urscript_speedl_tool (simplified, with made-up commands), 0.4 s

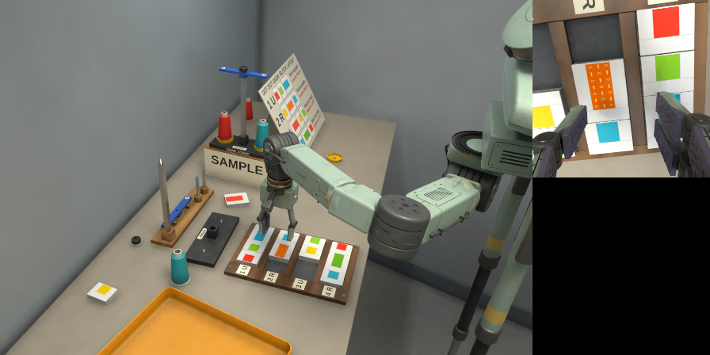R 50 789 982, 0 100 0, -91 0 43, 62. Base. Camera 859, 1 54 84, 100 -3 0

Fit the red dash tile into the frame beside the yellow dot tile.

speedl(in_tool([-0.122, 0.174, -0.032, 0.01, 0.00, 0.78]), a=5)
rq_move(101)
set_base([0.000, 0.000, 0.000])
